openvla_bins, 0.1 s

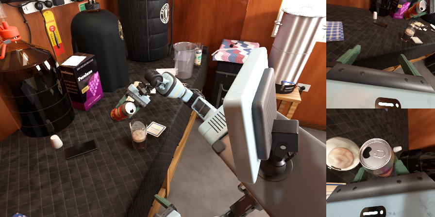R -183 11 962, -67 74 8, -70 -59 -40, 63. L -62 321 636, -61 -13 78, 75 -40 52, 110. Camera 789, 0 -79 -61

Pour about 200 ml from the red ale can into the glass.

128 128 128 128 128 128 134 128 128 128 128 128 128 254
